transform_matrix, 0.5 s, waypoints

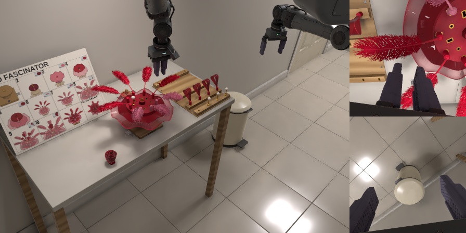R 509 -126 962, 0 0 -100, 0 100 0, 94. L 306 507 1016, 12 1 -99, -25 97 -2, 20. Base. Camera -804 737 1703, 75 -21 -63, -23 -97 5
right matrix: -1.000 0.000 0.000 0.509 0.000 1.000 0.000 -0.126 0.000 0.000 -1.000 0.962; gripper: 0.094
left matrix: -0.961 -0.251 0.117 0.306 -0.252 0.968 0.008 0.507 -0.115 -0.022 -0.993 1.016; gripper: 0.020
base: 0.000 0.000 0.000

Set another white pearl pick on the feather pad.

right matrix: -1.000 0.000 0.000 0.509 0.000 1.000 0.001 -0.126 0.000 0.001 -1.000 0.962
left matrix: -0.922 -0.247 0.298 0.415 -0.243 0.969 0.050 0.353 -0.301 -0.027 -0.953 0.990
